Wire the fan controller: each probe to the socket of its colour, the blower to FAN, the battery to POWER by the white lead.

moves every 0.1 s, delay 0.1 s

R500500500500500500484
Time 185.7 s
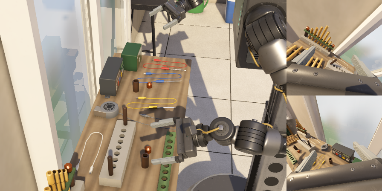C539 R515728676418528450445486582110e632693721 L508721467407534511498465593110e632718457

R501508505500503497500
R503521513500507492465
R504532518500511489500
R505537522501513487472
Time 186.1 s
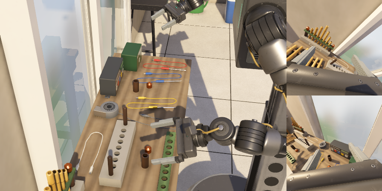C539 R515733679417534455449490586077e633693721 L508721467407534511498465593110e632718457

R505538523501514486500
R505537522501513486477
R505538522500513486500
R506538522500513486481
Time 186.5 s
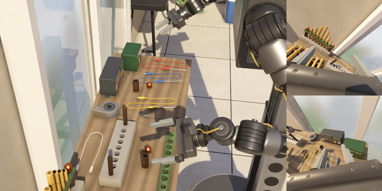C539 R517749689419551472466497594038e634696720 L508721467407534511498465593110e632718457

R506537523501514487500
R507537523501514486500
R507537522501513486500
R507536522501513486500
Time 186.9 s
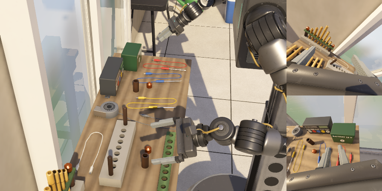C539 R520766699426567488485502599023e631700718 L508721467407534511498465593110e632718457

R507537521501513486500
R508537521501513486500
R508535521501513487500
R507532520500512488500e484516491
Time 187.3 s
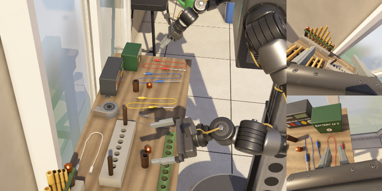C539 R523781708440580501504501600023e625705716 L508721467407534511498465593110e632718457

R505524514500509491500
hold
hold
hold
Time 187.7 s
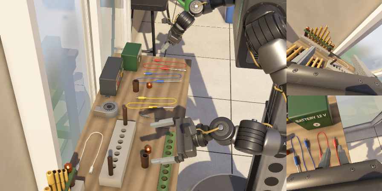C539 R524789713449586507515500599023e621710713 L508721467407534511498465593110e632718457

R500501500
R497510500
R493520501
R491527501
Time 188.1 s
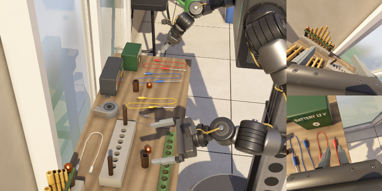C539 R523793713449586507514500599023e619712711 L508721467407534511498465593110e632718457

R490528501
R490525501
R490520501
R492514501
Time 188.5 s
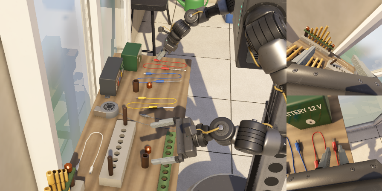C539 R519803713449586507514500599023e614717707 L508721467407534511498465593110e632718457

R495509501
R498504501
hold
R500500500
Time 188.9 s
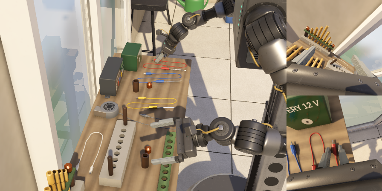C539 R517806713449586507514500599023e610719705 L508721467407534511498465593110e632718457

R500500500500500500477
hold
hold
hold
hold
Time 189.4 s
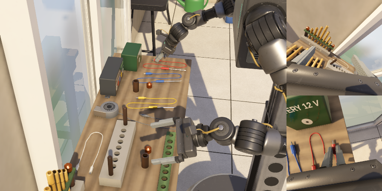C539 R517806713449586507514500599011e610719705 L508721467407534511498465593110e632718457

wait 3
R498487496
R495474491
R490468481e502496504
R485469471
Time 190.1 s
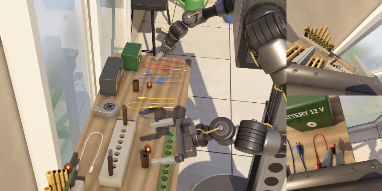C539 R516800711449586508514500599011e611717707 L508721467407534511498465593110e632718457

R480476460
R476485454
R475492452
R473494452e475520475
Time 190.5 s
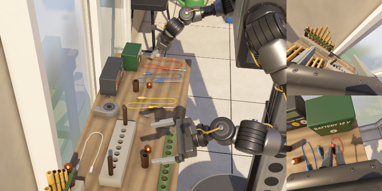C539 R509791696449586507514500599011e607720704 L508721467407534511498465593110e632718457

R470498455
R466503456
R462508460
R461512462
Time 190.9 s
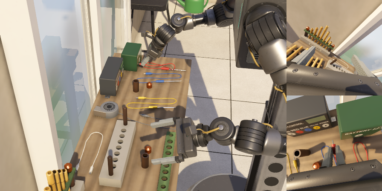C539 R497790677449586507514500599011e595728693 L508721467407534511498465593110e632718457

R465513462
R471513461
R479512463
R486509468e483505476
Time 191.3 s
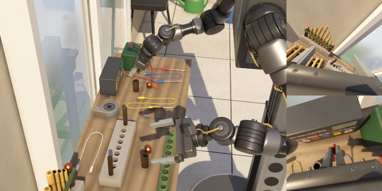C539 R481797658449586507514500599011e578731678 L508721467407534511498465593110e632718457

R492506475500500500500
R496505483
R498502492
hold
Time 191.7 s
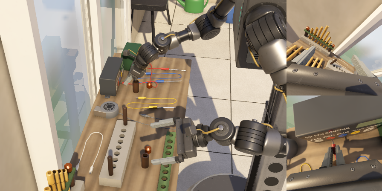C539 R478799649449586508514500599011e575732673 L508721466407534511498464593110e632718457

hold
hold
hold
R500500500
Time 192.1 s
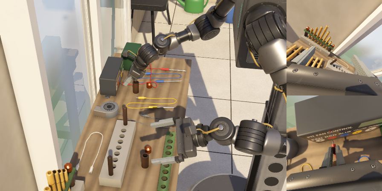C539 R477799648449586507514500599011e574733673 L508721467407534511498465593110e632718457

hold
hold
hold
R500500500
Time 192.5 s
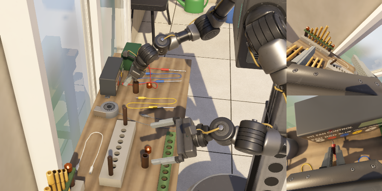C539 R477799648449586507514500599011e574733673 L508721467407534511498465593110e632718457

hold
hold
hold
hold
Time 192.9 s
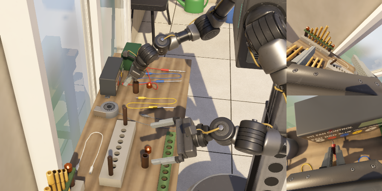C539 R477799648449586507514500599011e574733673 L508721467407534511498465593110e632718457

hold
hold
R498500501
R496499501
R495499501
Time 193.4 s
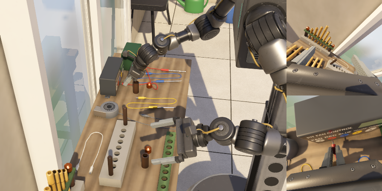C539 R477799648449586508514500599011e574732673 L508721467407534511498465593110e632718457

R495500501
R494500501
R494499500
R493499501
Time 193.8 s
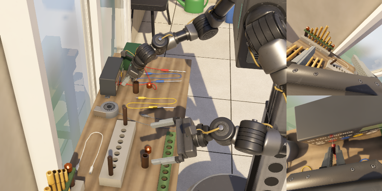C539 R475799649449586507514500599011e572732672 L508721467407534511498465593110e632718457

R492499501
R491499502
R491499502
R489500502
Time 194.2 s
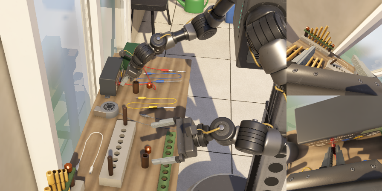C539 R474799649450586507514500599011e570731671 L509721467407534511498465593110e632718457

R487500503
hold
hold
hold
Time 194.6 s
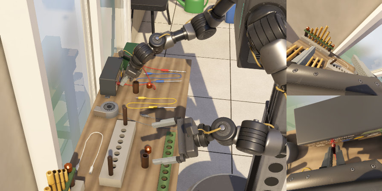C539 R473799649451587507514499599011e569731670 L509721466407534511498464593110e632718457

R487499503
R486499503500501503500
R485499503
R488499502
R488499502
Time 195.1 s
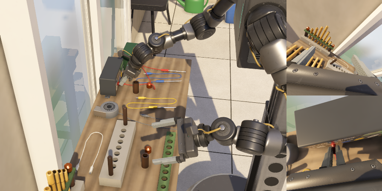C539 R472799649451587508514499599011e568731670 L509721466407534511498464593110e632718457

hold
hold
R491499502
R495499501
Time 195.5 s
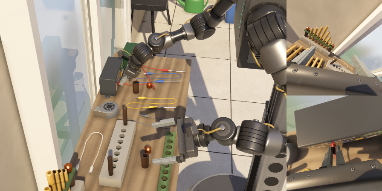C539 R472799649451587508514499599011e568731670 L509721466407534511498464593110e632718457

R499499500
R502499500
R503499500
hold
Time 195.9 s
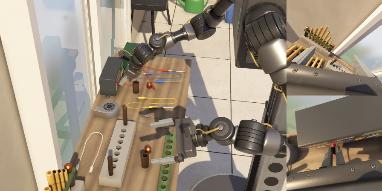C539 R472799649449586508515500599011e570731671 L508721467407534511498465593110e632718457

hold
R501499500500500500514
R502497500
R507487501
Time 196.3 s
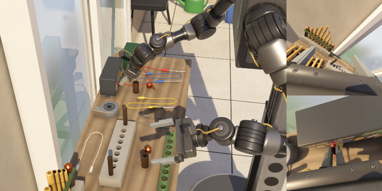C539 R472799649449586508515500599018e570731672 L508721467407534511498465593110e632718457

R515478504
R526475512500498500500e529505517
R535477522500496500500e538504522
R539486530500494501500e541500527
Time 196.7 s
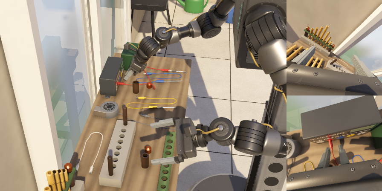C539 R480790652449586507513500599025e577732676 L508721466407534511498464593110e632718457

R540494534500494501500e542495531
R540500536500494501500e541491532
R539502536500494501500e540487531
R539507535500494501500e540485530
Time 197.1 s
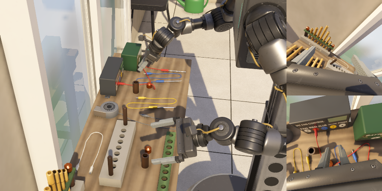C539 R497788667447585502504500600025e594730689 L508721467407534511498465593110e632718457

R537511533500494501500e537483526
R531514527500495501500
R524515522500496500500
R513510512500498500500
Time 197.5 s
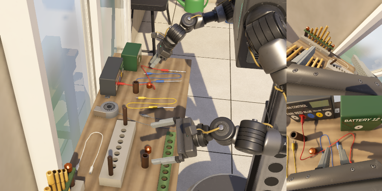C539 R511792680446584498496500600025e609724700 L508721467407534511498465593110e632718457

hold
R500501500
hold
R500502499500500500497
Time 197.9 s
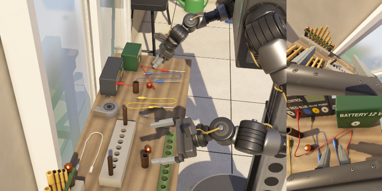C539 R513794682446584497495500600025e612722702 L508721467407534511498464593110e632718457

R495511500
R490521500
R487524499
R487523499
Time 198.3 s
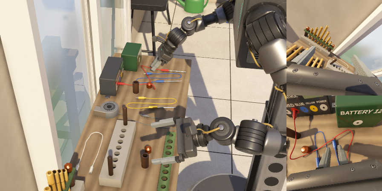C539 R511800682446584497495500600022e610724699 L508721467407534511498465593110e632718457

R490517499
R493511500
R497505500
hold
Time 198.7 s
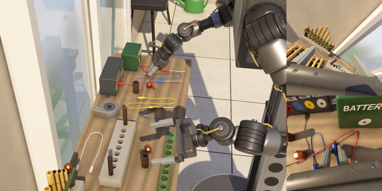C539 R507806681446584497495500600022e605727695 L508721467407534511498465593110e632718457

hold
R500500500500500500478
hold
hold
hold
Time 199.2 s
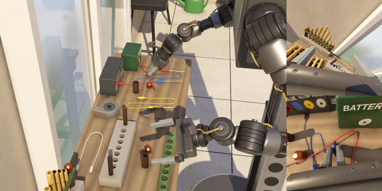C539 R506807681446584497495500600012e604728695 L508721467407534511498465593110e632718457

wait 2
R505499500
R511499500
R515497501
R516494500
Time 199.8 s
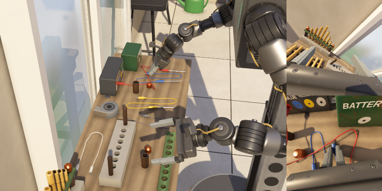C539 R508806681446584497495500600011e606727696 L508721467407534511498465593110e632718457

R511486500e514496506
R505479499
R496474495
R489474492500501500500
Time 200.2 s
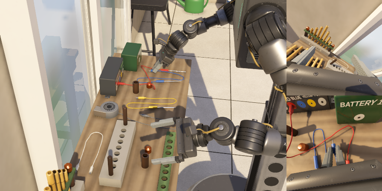C539 R513801681445584497495500600011e612725699 L508721467407534511498465593110e632719457

R480480487500503500500
R472486482500505500500
R467492479500507499500
R466496478500507499500
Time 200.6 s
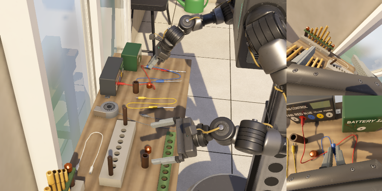C539 R506792676445584500499500600011e606726697 L508721467407534511498465593110e632718457

R467498479500507500500e471513474
R470501481500506500500e474511475
R473504482501506500500
R477507484501505501500
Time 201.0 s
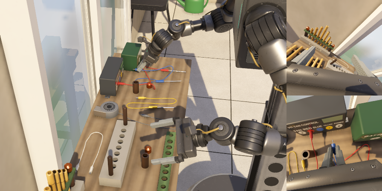C539 R492791667446584505509500600011e593731687 L508721467407534511498465593110e632718457

R480509485500503501500
R483511488500502500500
R486511490
R490510492
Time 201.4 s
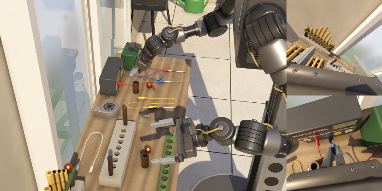C539 R483795661446584508515500599011e584733680 L508721467407534511498465593110e632718457

R493508494
R495506495
R497504497
R499502499
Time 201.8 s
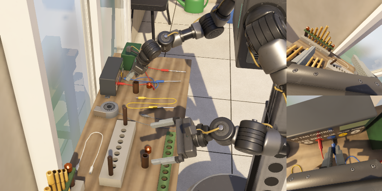C539 R479799658446584509515499599011e580733677 L508721467407534511498465593110e632718457

R500500500
hold
hold
R498500500
R496500500
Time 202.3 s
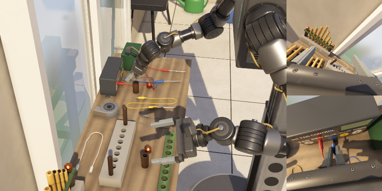C539 R479799658446584509515499599011e579733676 L508721467407534511498465593110e632718457

R495500501
R495500501
R494499501
R494499501
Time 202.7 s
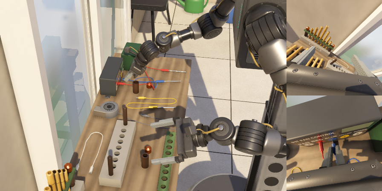C539 R477799658447584509515499599011e578733676 L508721467407534511498465593110e632718457

R494499501
R492499501
R490499502
R490500502
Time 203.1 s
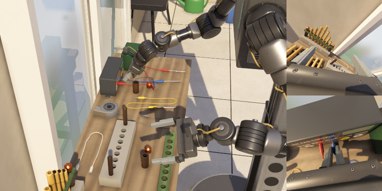C539 R475799658447584509515499599011e575732675 L509721467407534511498464593110e632718457

R489499502
R487499502
R486499502
R485499503
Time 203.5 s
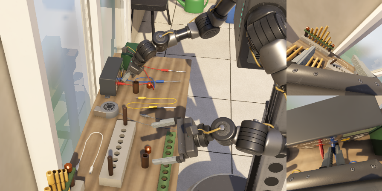C539 R475799658448585509515499599011e574732674 L509721467407534511498464593110e632718457

hold
hold
R484499502
R484499503
hold
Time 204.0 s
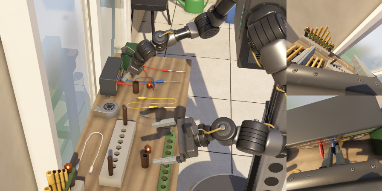C539 R475799658449586509515499599011e573731674 L509720467407534511498464593110e632718457

R483499503
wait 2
R487499502
R491499501
R498501500e508503500
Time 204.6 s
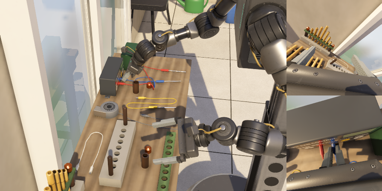C539 R474799658449585509515499599011e573731674 L509720466407534511498464593110e632718457

R502501499499500502510
R503501499499500501507
hold
hold
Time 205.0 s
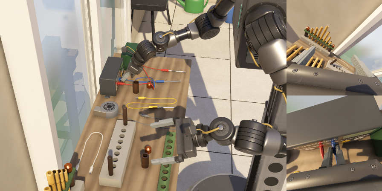C539 R474800658447584508515500599019e575732674 L508721466407534511498465593110e632718457

hold
R500499501 L499500501
R500499501500500501482
R500499500 L500500500
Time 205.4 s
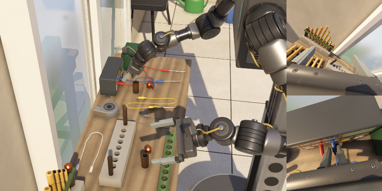C539 R475799658447584508515500599018e576732675 L508721467407534511498465593110e632719457

L501500499
hold
hold
hold
R499499500
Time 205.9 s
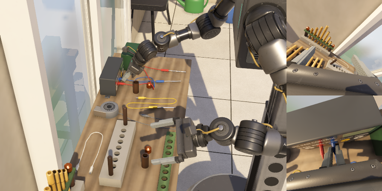C539 R475799658446584508515500599011e576732675 L508721467407534511498465593110e632718457

R497499500
R495500501
R492500501
R490500502
R488499502500500501500
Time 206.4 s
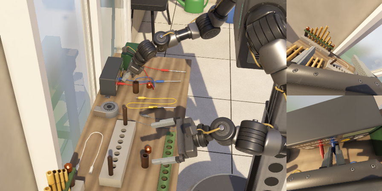C539 R475799658447584508515500599011e575732674 L509721466407534511498464593110e632718457

R486499503
R485499503
L497501501
hold
